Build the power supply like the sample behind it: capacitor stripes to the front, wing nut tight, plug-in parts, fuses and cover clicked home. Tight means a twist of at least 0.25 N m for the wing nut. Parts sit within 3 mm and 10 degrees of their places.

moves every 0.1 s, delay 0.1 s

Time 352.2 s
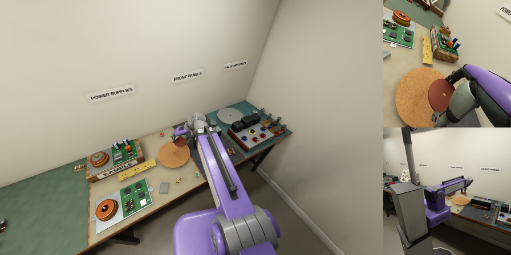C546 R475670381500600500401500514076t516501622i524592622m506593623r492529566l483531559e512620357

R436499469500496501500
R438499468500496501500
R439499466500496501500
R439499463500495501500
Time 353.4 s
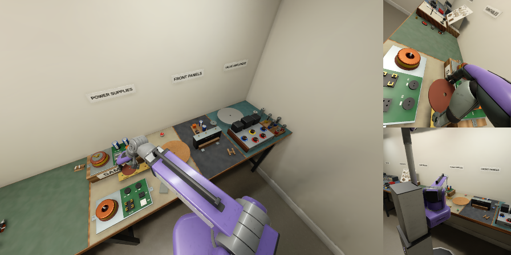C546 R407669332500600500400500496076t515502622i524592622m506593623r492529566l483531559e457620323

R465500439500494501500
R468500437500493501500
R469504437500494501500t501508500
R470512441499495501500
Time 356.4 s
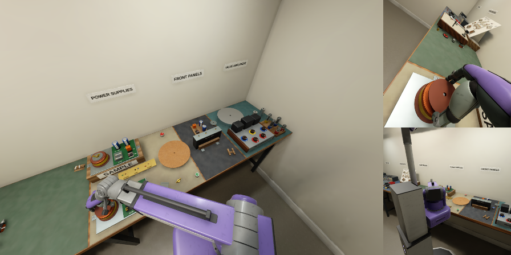C546 R382692292499600500402499482076t515502622i524592622m506593623r492529566l483531559e433638293

hold
hold
R501500500
hold
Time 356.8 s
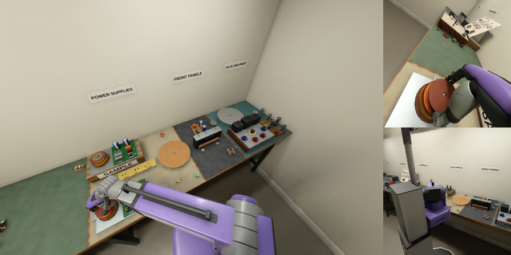C546 R382692292499600500402499482076t515502622i524592622m506593623r492529566l483531559e433638293

R501501500
R501501500
R500503500
R500503500
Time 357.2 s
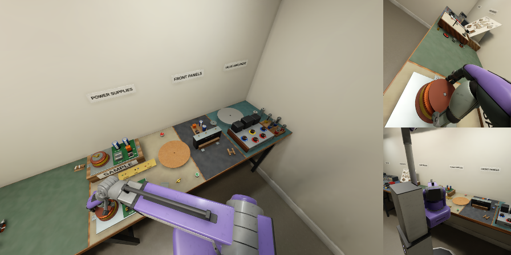C546 R382693292499600500402499482076t515502622i524592622m506593623r492529566l483531559e433639293

R501504500
R501504500
R501504501
R501502501
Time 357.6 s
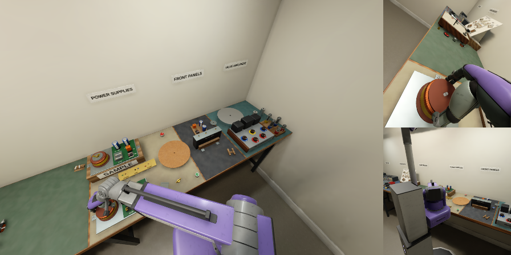C546 R382695292499600500402499482076t515501622i524592622m506593623r492529566l483531559e433641293

hold
R501499500
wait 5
Rt500505500i499496500m500498500
R501499500500501500500t500501500i500499500m500499500r500500499
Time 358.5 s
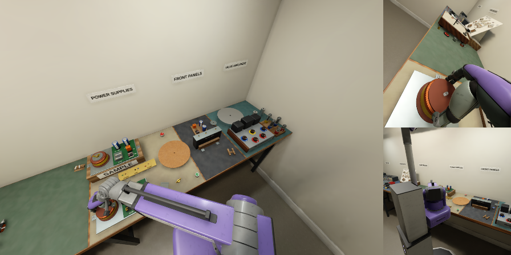C546 R382695292499600500402499482076t515501622i524592622m507593623r492529566l483531559e433641293

Rt500499500i500501500m500501500r500499500
R501499500500500500500r499500500
Rt500499500i500501500m500501500r500500499
R500498500t500499500m500502500r500500499
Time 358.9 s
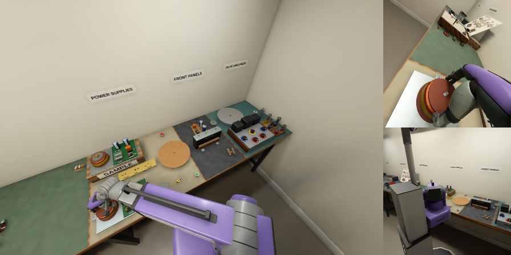C546 R382695292499600500402500482079t515500622i524594622m506594623r492529566l483531559e433641293

R501487500t500495500i500503499m500505500
R501473501t500492500i500507498m500508500r500500503l500501504
R505457504i500507498m500506500r499501507l500501505
R510447510500501500500t500497500i500504499m500503500r499501505
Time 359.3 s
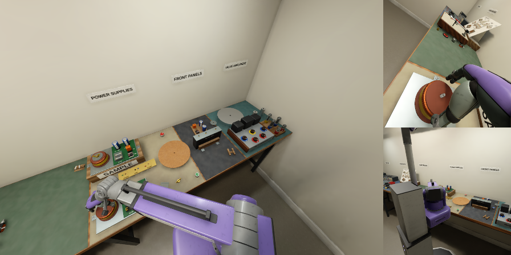C546 R382691292499600500402500482087t515496622i524597621m507599623r493529567l483531559e433637293

R521451524500503500500l500500506
R530462539500505500500t500501500r500501503l500500505
R533479553500508500500i500499500r500501503l500501506
R532491561500509500500r500501503l500501505
